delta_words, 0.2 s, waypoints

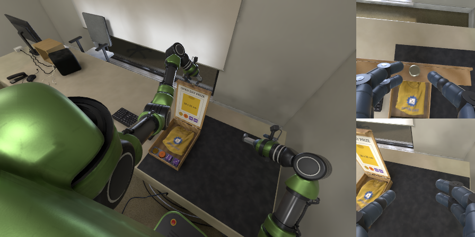R 333 558 336, 13 65 75, 99 0 -17, 62, tips 0 -40 145, 12 39 147, -12 39 147. L 93 584 752, 21 91 35, 86 0 -51, 37, tips 0 27 145, 12 -27 147, -12 -27 147. Base. Head 35 52. Camera 1034, 0 79 62, 100 0 0

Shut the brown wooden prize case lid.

R right 0 open 1t500500500i500500500m500500500 L right 1 down 6 away 2 tipnear 1 open 4t500502501i500498500m500499500 B500500500 E499500
